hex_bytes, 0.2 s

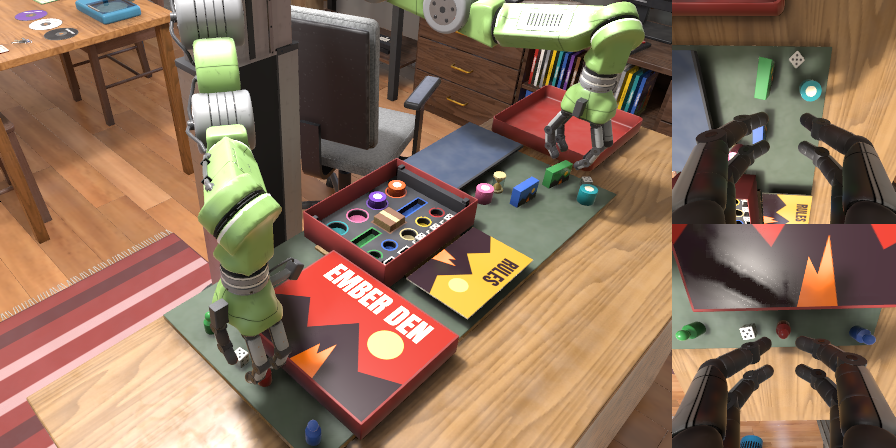R -119 663 514, -4 100 -4, 70 0 -71, 26, tips 18 -21 146, 18 21 147, -18 21 147, -18 -21 147. L 468 619 981, -3 100 3, 69 4 -72, 34, tips 18 25 147, 18 -25 147, -18 -25 146, -18 26 146. Base. Camera 1546, 0 63 78, 100 0 0

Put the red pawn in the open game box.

800800800800800800CAC8008008008008008008008008008008008009369337F97D8800802B96800800800800800800800800800800800800800800800
